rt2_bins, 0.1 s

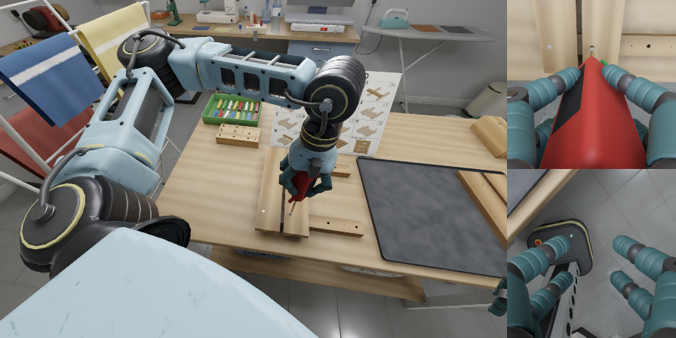R 387 -320 150, 0 1 -100, -20 -98 -1, 35, tips 19 -26 131, 19 26 131, -19 26 131, -19 -26 131. L 358 99 208, 0 -1 -100, 49 -87 0, 15, tips 21 15 128, 19 -16 130, -19 -15 129, -19 18 130. Base. Head 37 52. Camera 110 44 555, 50 38 -78, 61 -80 0

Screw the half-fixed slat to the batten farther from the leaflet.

0 128 128 128 128 128 128 175 128 128 128 128 128 128 128 128 128 128 128 128 128 128 128 128 128 128 254 128 128 128 128 128 128 128 128 128 128 128 128 128 128 128 128 128
